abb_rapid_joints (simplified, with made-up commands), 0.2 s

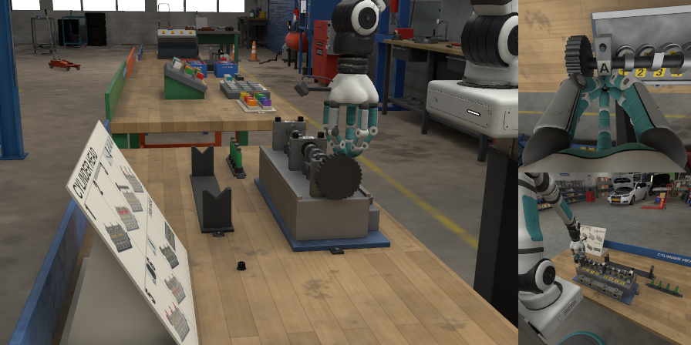R joints -23 15 125 6 36 166, 453 181 193, 3 8 -100, -84 -54 -7, 13, tips 0 -14 146, 14 -5 147, 9 12 146, -9 11 146, -12 -5 146. Torso joints 733. Base. Camera 825 1316 466, -16 -95 -26, -99 17 1
MoveAbsJ [-22.7,14.9,125.4,5.7,36.5,165.7], v10, fine, tool0;
g_MoveTo 12.7;
Set_thumb [0.0,-14.0,146.0];
Set_index [14.0,-5.0,147.4];
Set_middle [9.0,12.1,146.5];
Set_ring [-8.7,10.8,146.0];
Set_little [-12.5,-4.8,146.0];
Set_torso [733.0];
Set_base [0.0,0.0,0.0];

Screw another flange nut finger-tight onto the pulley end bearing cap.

MoveAbsJ [-22.8,14.7,125.3,5.4,37.1,145.4], v20, fine, tool0;
g_MoveTo 16.4;
Set_thumb [0.0,-17.0,146.0];
Set_index [17.0,-6.0,147.4];
Set_middle [11.0,14.1,146.5];
Set_ring [-9.7,12.8,146.0];
Set_little [-15.5,-5.8,146.0];
Set_base [-0.1,0.1,0.0];
